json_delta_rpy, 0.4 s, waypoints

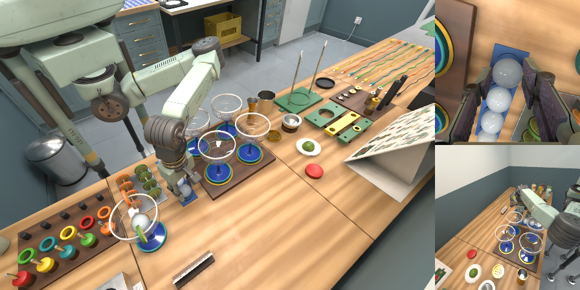R 565 -22 48, 0 0 -100, 1 -100 0, 41. Base. Camera 872 -185 605, -46 49 -74, 76 64 -5

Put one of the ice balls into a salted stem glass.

{"arm": {"position": {"x": 3.9, "y": 15.3, "z": 152.4}, "rotation": {"roll": -0.4, "pitch": 0.1, "yaw": -2.0}, "grip": 0.31}, "base": {"forward": -0.1, "left": 0.2, "turn_left": 0.0}}
